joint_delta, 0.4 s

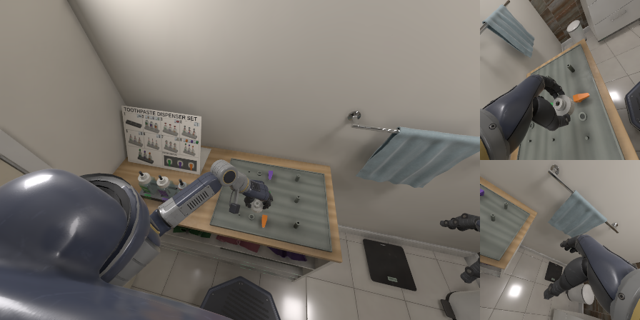R joints 50 34 -13 117 35 -115 -17, 411 -360 335, 0 0 -100, 100 9 0, 96, tips 15 -12 123, 21 106 124, 4 106 125, -13 107 122, -28 104 102. L joints 73 27 -93 101 50 -68 -40, 410 110 123, 1 -1 -100, -48 88 -1, 41, tips 15 -18 124, 24 -73 125, 6 -73 125, -10 -42 56, -22 -41 51. Torso joints 714. Base. Head 26 50. Camera 102 34 771, 58 28 -77, 44 -90 0

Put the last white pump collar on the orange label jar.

R500498499499498503499500t500500500 L763527276651249542930485t501481496i499511498m500510497r500500500l500500500 T501 B500500500
